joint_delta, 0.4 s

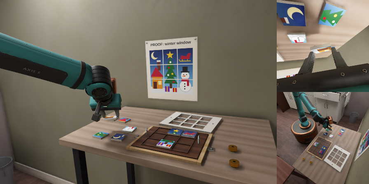R joints 30 8 106 48 46 -79, 769 -273 77, 65 24 -72, -35 94 1, 47. Camera 93 -699 326, 90 39 -20, 39 -92 -6

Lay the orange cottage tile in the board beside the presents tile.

R495476524409383702494
